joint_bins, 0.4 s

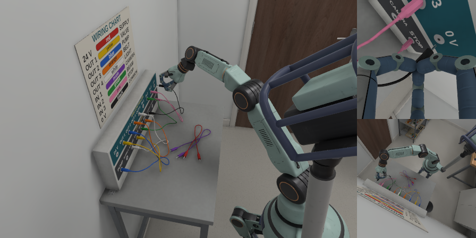R joints 31 31 49 36 61 10, 686 -250 164, 63 13 -77, 55 -77 32, 2, tips 0 -9 132, 8 5 128, -7 7 133. Torso joints 89. Base. Camera 131 664 829, 35 -68 -64, -89 -45 -2

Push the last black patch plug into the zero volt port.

124 135 110 118 138 141 0 128 128 128 129 128 129 127 129 130 128 128 128 128
